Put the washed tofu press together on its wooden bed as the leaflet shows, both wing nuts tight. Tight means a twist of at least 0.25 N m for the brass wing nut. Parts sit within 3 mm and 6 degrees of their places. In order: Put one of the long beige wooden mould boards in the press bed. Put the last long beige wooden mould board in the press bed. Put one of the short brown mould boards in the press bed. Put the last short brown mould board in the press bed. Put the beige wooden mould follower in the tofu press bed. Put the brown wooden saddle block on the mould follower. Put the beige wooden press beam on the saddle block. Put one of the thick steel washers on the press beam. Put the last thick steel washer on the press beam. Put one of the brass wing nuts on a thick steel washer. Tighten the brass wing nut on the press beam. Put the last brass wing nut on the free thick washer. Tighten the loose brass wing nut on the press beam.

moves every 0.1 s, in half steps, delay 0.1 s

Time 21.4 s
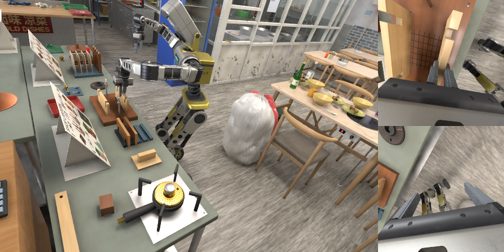C535 R425633661500600500513500599110e462601719 L420676559492600501582506556014e469606504

L498502490508500491500
L499504493503500493500
L500504496498500495500
L499506497495500496500
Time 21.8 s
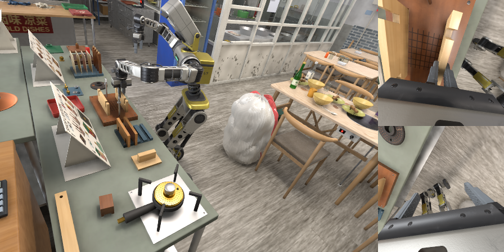C535 R425633661500600500513500599110e462601719 L420677558498600504583500556014e469607504

L500506500495500498500
L499506502495500498500
L499506502495500496500
hold
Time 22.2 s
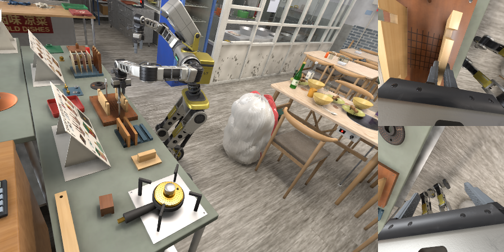C535 R425633661500600500513500599110e462601719 L419678558500600501583500556014e467607506

hold
hold
L501500498500500500519
hold
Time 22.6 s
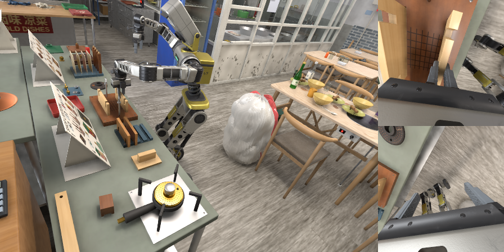C535 R425633661500600500513500599110e462601719 L419678558500600500583500556033e467607506

L500500500
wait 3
L500470500
L504442495
L524432469
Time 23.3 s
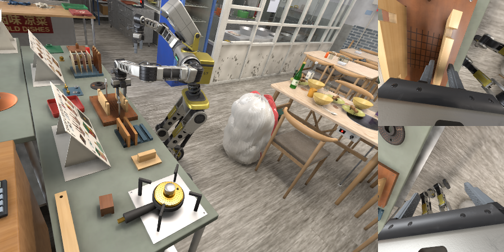C535 R425633661500600500513500599110e462601719 L419674558500600500583500556033e468604505

L551438439498500499496
L568460416
L576486407
L580500402e603504425
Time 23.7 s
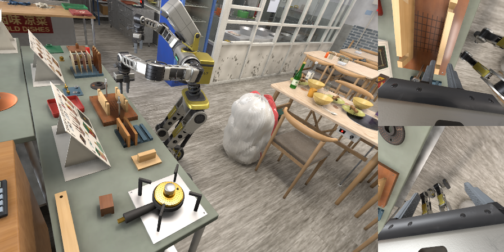C535 R425633661500600500513500599110e462601719 L431663544500600500583500556029e484601490

L577504399e610506435
L571506394
L563506388
L546506380
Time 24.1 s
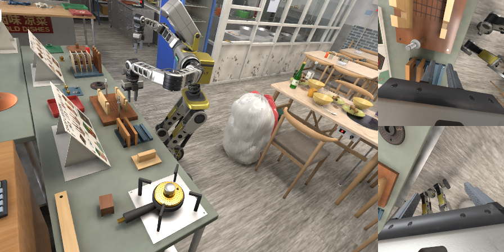C535 R425633661500600500513500599110e462601719 L445663524499600500583500556029e502603480

L525506378
L505510380
L490518393
L489532430
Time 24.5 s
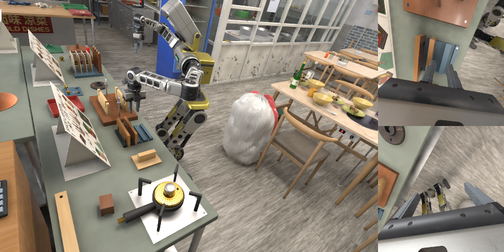C535 R425633661500600500513500599110e462601719 L451665495500600500583500556029e520609475

L495542467
L498532490
L498514499
L497504501
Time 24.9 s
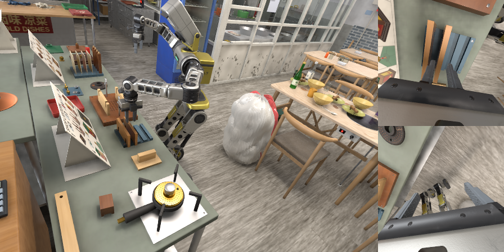C535 R425633661500600500513500599110e462601719 L450672488500600500583500556029e520610475

hold
hold
hold
L500518500
L500538500e493500501
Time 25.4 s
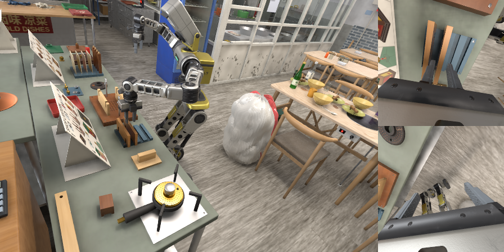C535 R425633661500600500513500599110e462601719 L449673488500600500583500556029e520611475

L500546500
L498540499
L500528500
L500514500
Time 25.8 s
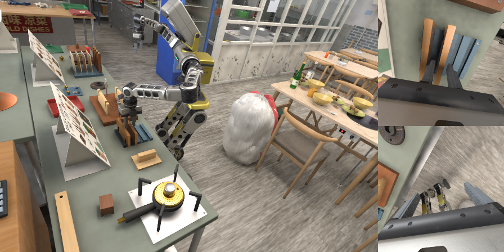C535 R425633661500600500513500599110e462601719 L449682488500600500583500556029e518611475

hold
hold
L500500500500500500471
hold
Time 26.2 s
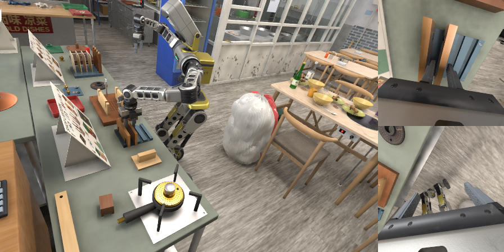C535 R425633661500600500513500599110e462601719 L449683488500600500583500556028e518611475

hold
hold
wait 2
L500474500
L500444500
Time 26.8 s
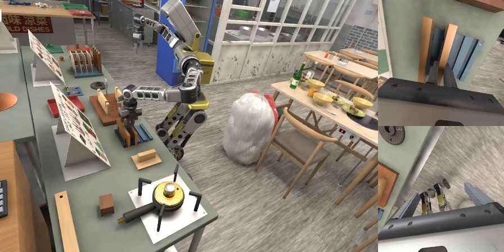C535 R425633661500600500513500599110e462601719 L449683488500600500583500556013e518611475

L500412500
L500392500
L499382502
L496382505500502500500
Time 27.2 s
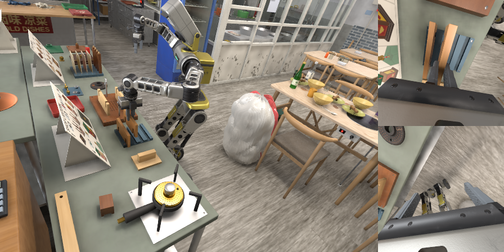C535 R425633661500600500513500599110e462601719 L449662488500600500583500556013e520607475

L484390521500514500500e474460508
L470404544500526500500
L452432569500540500500
L440462587500552500500
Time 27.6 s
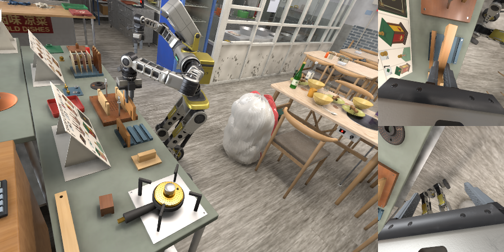C535 R425633661500600500513500599110e462601719 L445640495499600500590501544013e511599478

L434488595500556500500
L432502599500558500500
L434508600500558500500e414482545
L432508599502558501500e418482553
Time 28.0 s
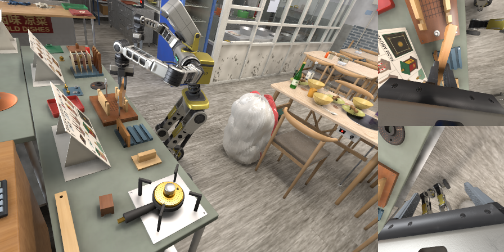C535 R425633661500600500513500599110e462601719 L430637516500600500600500502013e492594487

L433506597502558501500
L433506597500558500500
L432506599499558502500
L432508599499558502500
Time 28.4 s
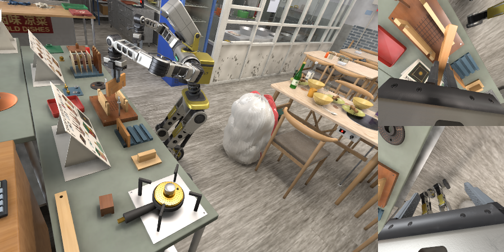C535 R425633661500600500513500599110e462601719 L416639538501600500591499458013e474593502

L434514595502556501500
L437520593502554501500
L446532577499546502500
L460544557499534502500
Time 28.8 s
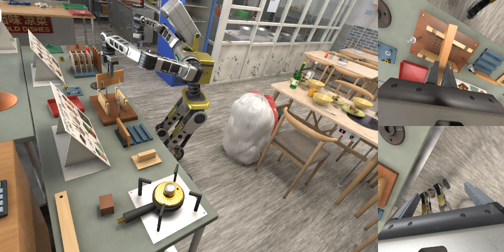C535 R425633661500600500513500599110e462601719 L402643559501600500566500425013e460596522

L478552530499520502500
L492550509
L498532499
L499512497
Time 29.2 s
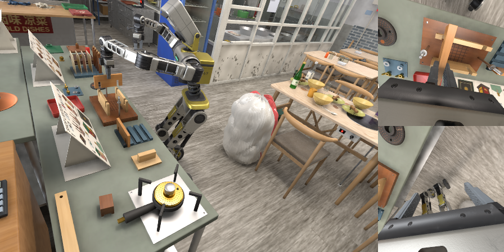C535 R425633661500600500513500599110e462601719 L398653565500600500556500417013e458601525

hold
hold
L501506498
L501512498
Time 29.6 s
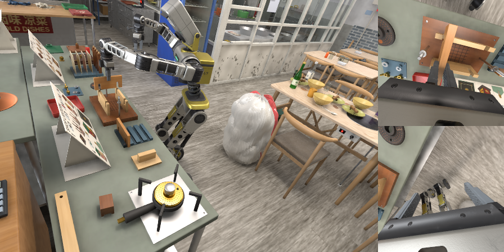C535 R425633661500600500513500599110e462601719 L398654565500600500556500417013e458602525

L501512498
L500510500502498501500
L500510500
L500510500500500500500
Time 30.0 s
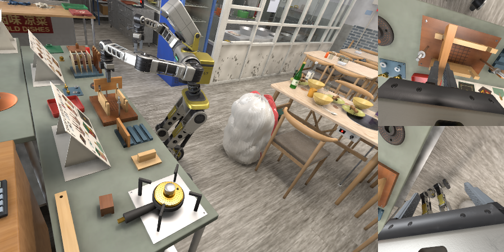C535 R425633661500600500513500599110e462601719 L398657565500600500557501418013e458603524

L500506500
hold
hold
L500516500498500499500
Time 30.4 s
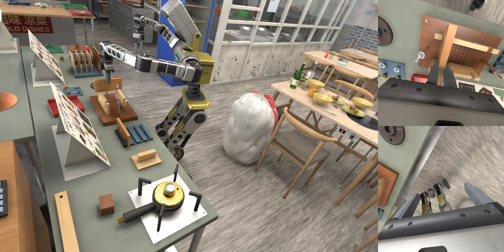C535 R425633661500600500513500599110e462601719 L398658565500600500557500418013e458603524

L500532500497500497500
L499538502493500495500
L499534502492500494500
L499524502493500497500
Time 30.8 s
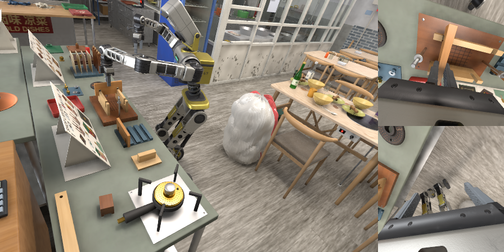C535 R425633661500600500513500599110e462601719 L398665565503600496557495418013e456607528

L499514502
L499506502
L497502503
L496502505504500502500
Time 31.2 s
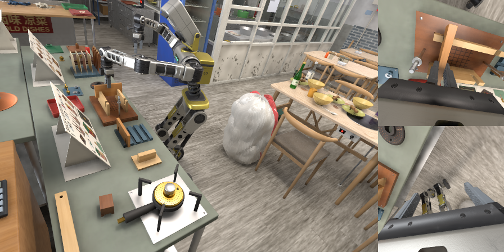C535 R425633661500600500513500599110e462601719 L397667565504600494557493418013e456608529

L498502505505500502500
L500504500507500505500
L502506496508500506500
L502504496
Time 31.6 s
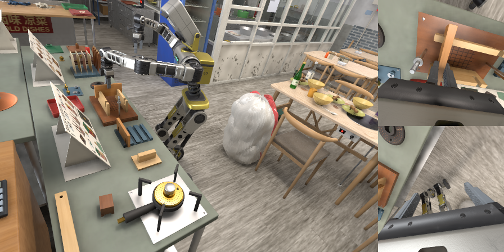C535 R425633661500600500513500599110e462601719 L397668565500600499557499418013e457609526

hold
hold
L500514500
L500530500
